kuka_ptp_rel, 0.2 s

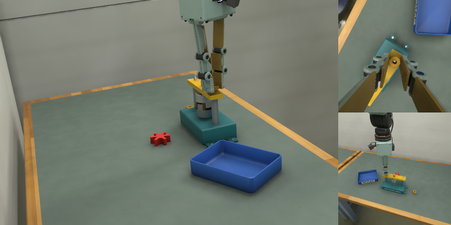R joints 0 36 105 0 40 64, 780 -1 164, 0 0 -100, 90 43 0, 26. Torso joints 153. Camera 1197 1045 510, -25 -90 -35, -95 30 -10

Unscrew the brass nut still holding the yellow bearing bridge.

PTP_REL {A1 0.00, A2 -0.04, A3 0.07, A4 0.00, A5 -0.12, A6 -18.06}
GRIP(17.5)
